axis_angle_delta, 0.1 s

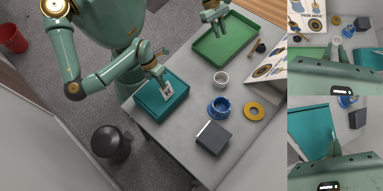R 459 -126 196, 52 -1 -85, 85 -3 52, 0. L 515 197 275, 65 -18 -74, -27 -96 0, 22. Base. Camera 757 -411 1053, -35 20 -91, 72 68 -13

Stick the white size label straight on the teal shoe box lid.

right position: -0.4 0.1 0.0; rotation: -0.12 0.91 -0.40 1.2; gripper: 0.0
left position: 0.0 0.0 0.0
base: 0.0 0.0 0.0
